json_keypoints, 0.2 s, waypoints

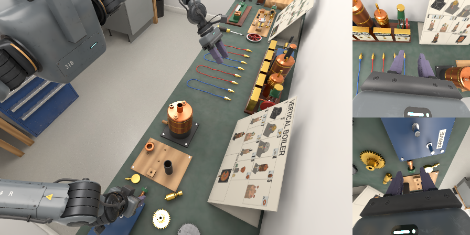R 490 -325 73, 1 38 -93, -100 1 0, 45. L 567 309 258, 70 -12 -71, -17 -99 0, 38. Base. Camera 701 -378 779, -27 50 -82, 89 45 -2
{"right": {"points": [489.3, -370.6, 184.0, 523.0, -325.5, 73.1, 457.5, -324.7, 72.8]}, "left": {"points": [483.3, 323.7, 342.8, 561.9, 280.2, 258.0, 572.0, 337.8, 258.0]}, "base": [0.0, 0.0, 0.000]}

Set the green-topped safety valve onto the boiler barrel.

{"right": {"points": [489.3, -372.2, 182.2, 523.2, -327.3, 71.2, 457.7, -326.5, 70.9]}, "left": {"points": [484.1, 324.0, 342.2, 563.1, 280.9, 257.7, 572.9, 338.5, 257.7]}, "base": [0.3, -0.2, 0.000]}
